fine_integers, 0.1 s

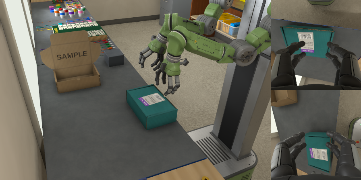R 497 -131 949, 39 -17 -91, -92 3 -40, 59, tips 18 -38 146, 18 37 146, -18 38 146, -18 -38 147. L 504 71 932, 10 -13 -99, -4 99 -14, 59, tips 18 37 147, 18 -38 147, -18 -39 147, -18 38 147. Base. Camera 1009 888 1534, -33 -77 -55, -92 40 0
49691,-13102,94893,-19934,21213,-5867,5911,1844,-3765,14645,1842,3746,14650,-1842,3762,14645,-1842,-3758,14672,50420,7093,93185,-675,30414,-2041,5924,1850,3747,14650,1842,-3776,14667,-1842,-3859,14690,-1842,3834,14696,0,0,0

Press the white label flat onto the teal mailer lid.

49746,-13096,94863,-19940,21221,-5882,5984,1844,-3798,14647,1842,3806,14652,-1842,3761,14639,-1842,-3847,14666,50085,10719,96241,-275,29907,-3066,5968,1850,3765,14652,1842,-3800,14670,-1842,-3784,14684,-1842,3840,14703,9,-14,1
